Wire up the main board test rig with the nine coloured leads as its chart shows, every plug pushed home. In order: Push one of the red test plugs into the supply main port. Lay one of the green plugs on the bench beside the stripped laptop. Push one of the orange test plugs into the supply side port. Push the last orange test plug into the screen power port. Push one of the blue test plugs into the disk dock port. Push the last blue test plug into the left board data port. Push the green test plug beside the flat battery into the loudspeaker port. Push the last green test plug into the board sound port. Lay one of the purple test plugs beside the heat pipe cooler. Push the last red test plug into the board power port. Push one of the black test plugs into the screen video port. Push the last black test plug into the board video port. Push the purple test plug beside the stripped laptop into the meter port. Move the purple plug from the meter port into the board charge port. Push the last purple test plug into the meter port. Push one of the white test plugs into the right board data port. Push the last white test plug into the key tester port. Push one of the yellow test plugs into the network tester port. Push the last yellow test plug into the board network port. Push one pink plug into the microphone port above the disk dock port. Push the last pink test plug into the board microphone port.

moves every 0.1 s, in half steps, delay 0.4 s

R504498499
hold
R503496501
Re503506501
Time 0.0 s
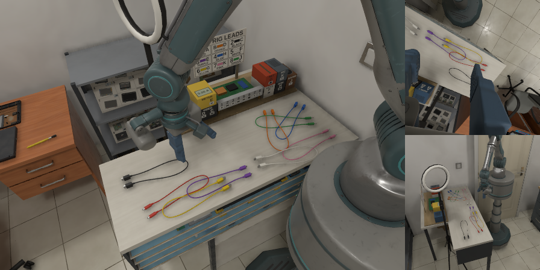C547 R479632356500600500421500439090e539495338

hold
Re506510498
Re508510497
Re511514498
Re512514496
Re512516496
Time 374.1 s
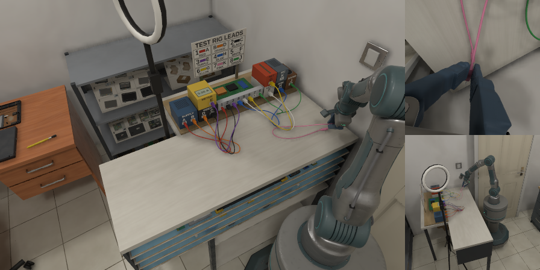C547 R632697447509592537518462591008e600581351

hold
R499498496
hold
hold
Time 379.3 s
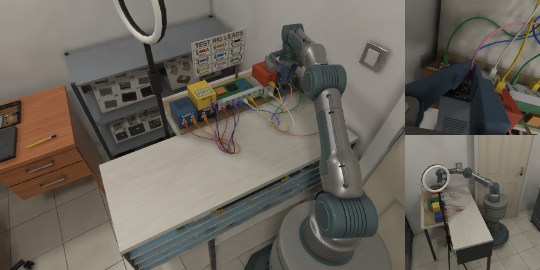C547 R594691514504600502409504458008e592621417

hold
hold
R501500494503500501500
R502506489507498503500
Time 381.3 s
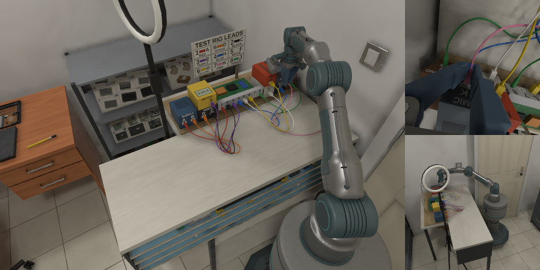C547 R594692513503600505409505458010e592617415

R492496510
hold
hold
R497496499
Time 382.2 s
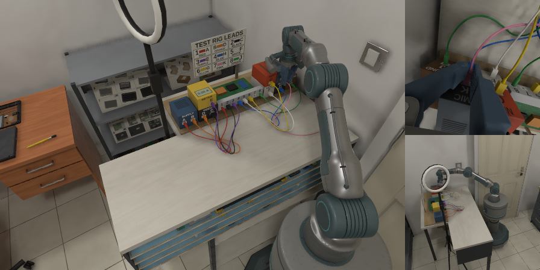C547 R594692514504600505410505458010e592619416

hold
hold
hold
hold
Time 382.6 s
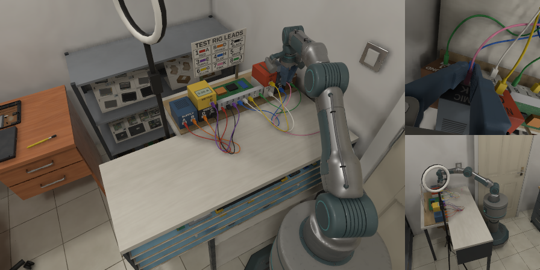C547 R594692514504600505409505458010e592619416

hold
hold
R499496496
R497486495
R497472495
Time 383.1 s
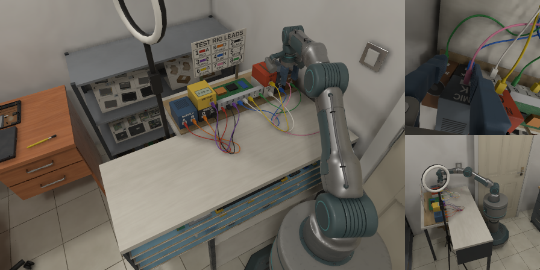C547 R594692514504600505410505458050e592619416

R497458495
R499452488
R514454457
R528462427
R524474443
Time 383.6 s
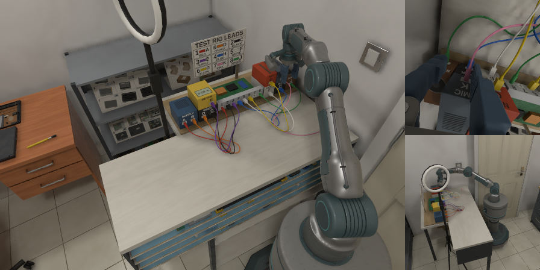C547 R593687514504600505410505458050e592618415

R509490477
hold
hold
R511496473499522503510
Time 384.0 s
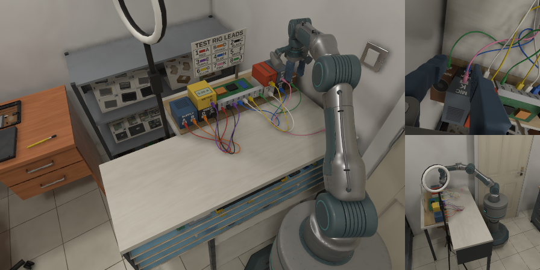C547 R598680504504600506409506458050e593605405

R525494449501544504500
R537492433501560504500
R539494427501570504500
R540496424502574506500
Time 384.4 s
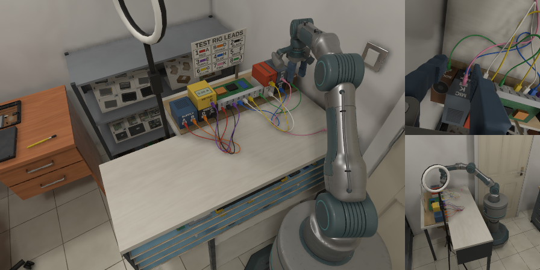C547 R598680502503600504407505463052e594604404

R542494423502572506500
R543492424502572506500
R543492424503572505500
R543490424505572504500
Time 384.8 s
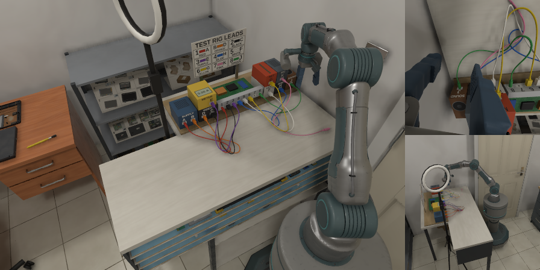C547 R607680488501600504401501511060e598593392

R543492424505572504500
R542522430505568504500
R539560437504562502500
R530586448504550502500
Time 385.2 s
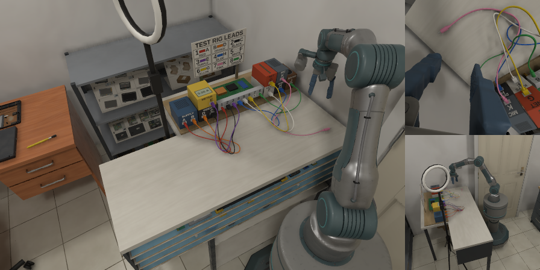C547 R616679473500600507420496560060e601584379

R522588458503538501500
R516574470503526501500
R511554478502518499500
R505526487502510499500
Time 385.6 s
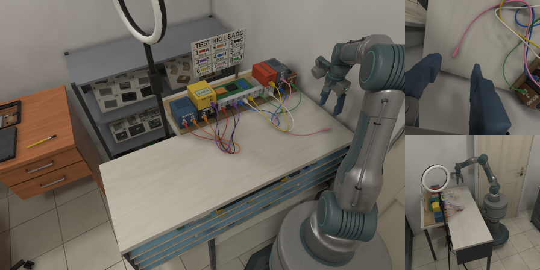C547 R625690460501600510455491589060e603581372

R500506493
hold
hold
hold
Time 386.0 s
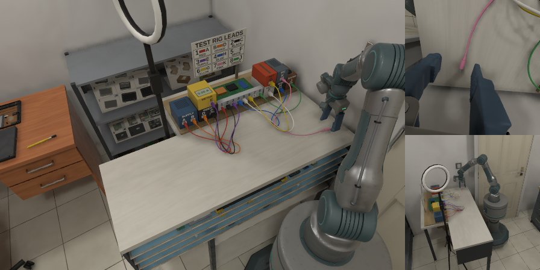C547 R628702456502599511470490595060e605582374

hold
R506512491517502508460
R511526485535504515460
R515528480537504516460
R514524485531504513500
R508524494517504508471
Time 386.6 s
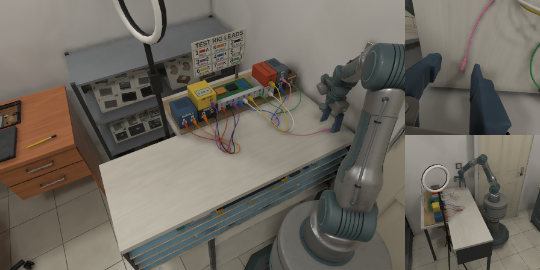C547 R627703456502599512469489595060e605582372

R501524502
R496522505502500499500
R499518506
R499514503
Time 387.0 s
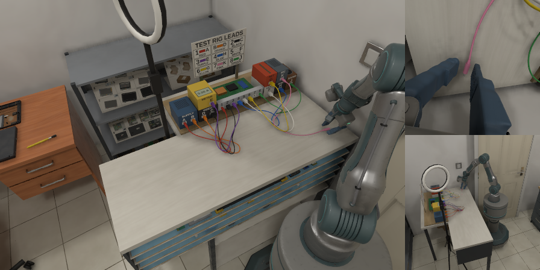C547 R631709453492593536475463590015e609581369

R498508501
R498506501
R498506501500500500500
hold
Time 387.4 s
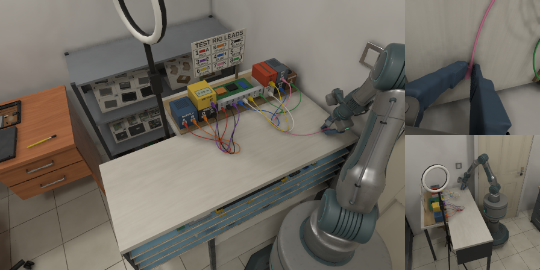C547 R630714455492592537475462589012e611583372

hold
R498506501502500499494
R498506501502500499494
R498506501502500499494
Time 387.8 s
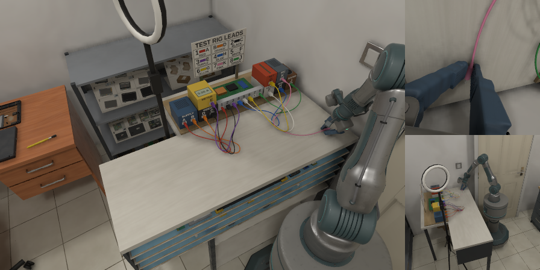C547 R630714454492593537475462589012e611583373

hold
R498504501
R498496501
R498484501
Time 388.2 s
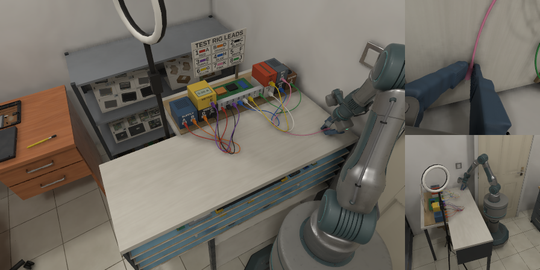C547 R630714454491593537475462589008e611583373

R498466501
R498452497
R499454496
R499462498
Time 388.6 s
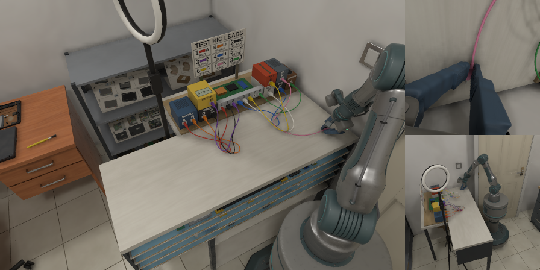C547 R630714455492592537475462589008e610583372

R499478498
R499490498
hold
hold
